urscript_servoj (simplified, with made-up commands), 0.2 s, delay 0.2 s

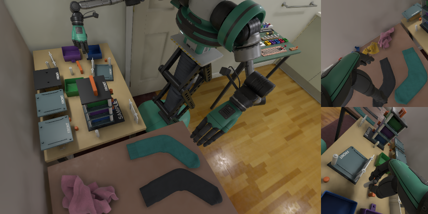R joints 39 53 -34 62 99 -76 -82, 498 -384 914, 2 2 -100, 33 94 3, 6, tips 15 35 124, 24 55 125, 6 58 125, -10 42 56, -22 42 51. L joints -2 43 36 125 54 -97 2, 380 430 1108, 0 0 -100, -100 0 0, 96, tips 15 12 123, 21 -106 124, 4 -106 126, -13 -107 122, -28 -104 102. Torso joints 365. Base. Camera 752 502 1599, -47 -38 -80, -78 60 18
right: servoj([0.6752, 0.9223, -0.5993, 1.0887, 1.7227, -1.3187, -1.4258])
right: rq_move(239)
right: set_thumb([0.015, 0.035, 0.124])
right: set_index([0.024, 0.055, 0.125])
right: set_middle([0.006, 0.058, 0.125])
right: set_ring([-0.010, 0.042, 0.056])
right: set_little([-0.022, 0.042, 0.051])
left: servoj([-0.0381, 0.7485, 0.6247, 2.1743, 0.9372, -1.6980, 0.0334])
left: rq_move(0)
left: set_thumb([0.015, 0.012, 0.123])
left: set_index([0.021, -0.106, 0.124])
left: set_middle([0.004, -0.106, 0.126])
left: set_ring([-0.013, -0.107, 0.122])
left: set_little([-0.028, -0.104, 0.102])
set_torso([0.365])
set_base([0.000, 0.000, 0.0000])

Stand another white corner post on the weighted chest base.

right: servoj([0.5999, 0.9893, -0.6036, 1.4324, 1.7475, -1.3510, -1.3406])
right: rq_move(255)
right: set_thumb([0.016, 0.048, 0.120])
right: set_index([0.022, 0.049, 0.123])
right: set_middle([0.006, 0.052, 0.122])
right: set_ring([-0.010, 0.043, 0.056])
right: set_little([-0.021, 0.041, 0.052])
left: servoj([-0.0371, 0.7494, 0.6237, 2.1735, 0.9371, -1.6976, 0.0337])
set_base([0.000, 0.000, 0.0002])
